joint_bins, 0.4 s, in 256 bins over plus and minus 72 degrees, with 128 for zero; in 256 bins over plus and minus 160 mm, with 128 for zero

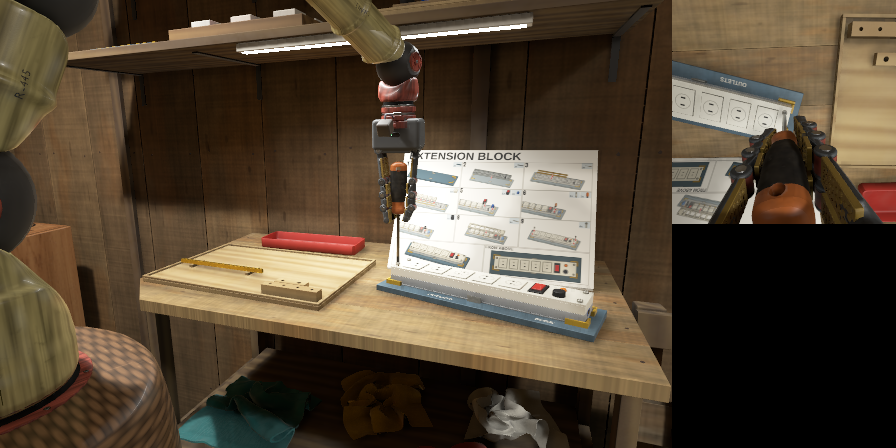R joints 4 24 23 72 0 61 -22, 701 -49 960, 1 0 -100, -31 95 -1, 27. Torso joints 140. Base. Camera -48 -530 1130, 74 64 -21, 65 -76 -2

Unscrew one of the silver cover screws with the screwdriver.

128 128 128 128 128 128 40 0 128 128 128 128
